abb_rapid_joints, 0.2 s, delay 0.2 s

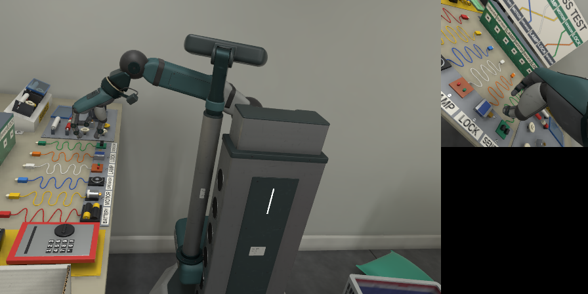R joints -90 1 78 64 -8, 46 494 843, 8 1 -100, -12 99 0, 17, tips 15 24 124, 16 69 125, 6 44 75. Torso joints 121. Base. Camera -931 381 1290, 88 -24 -41, -19 -97 16
MoveAbsJ [-90.5,0.6,77.8,64.4,-7.9], vmax, fine, tool0;
g_MoveTo 17.0;
Set_thumb [14.9,24.3,124.3];
Set_index [15.5,68.8,125.1];
Set_middle [6.2,43.8,74.6];
Set_torso [121.5];
Set_base [0.0,0.0,0.0];

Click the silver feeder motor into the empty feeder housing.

MoveAbsJ [-90.5,0.5,78.0,64.3,-7.9], vmax, fine, tool0;
g_MoveTo 17.3;
Set_thumb [14.6,24.1,123.8];
Set_index [14.8,69.7,125.1];
Set_middle [6.2,43.8,74.7];
Set_base [10.2,-0.2,-1.3];
